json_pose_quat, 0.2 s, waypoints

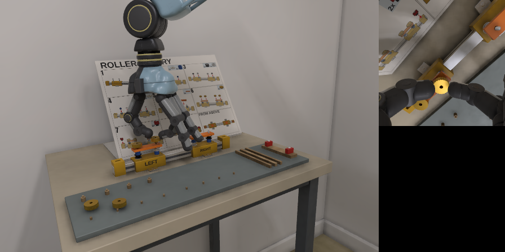R 824 -372 73, 0 1 -100, -98 18 0, 17, tips 0 -22 158, 30 103 173, 0 18 160, -30 95 176. Camera 618 261 272, 18 -95 -26, -98 -17 -5
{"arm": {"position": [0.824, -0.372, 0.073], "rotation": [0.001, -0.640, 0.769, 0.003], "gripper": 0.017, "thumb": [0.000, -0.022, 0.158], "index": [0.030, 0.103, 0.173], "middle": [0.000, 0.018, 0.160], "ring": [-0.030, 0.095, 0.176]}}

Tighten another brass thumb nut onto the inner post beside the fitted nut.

{"arm": {"position": [0.824, -0.373, 0.071], "gripper": 0.002, "thumb": [0.000, -0.017, 0.156], "index": [0.030, 0.109, 0.170], "middle": [0.000, 0.010, 0.157]}}
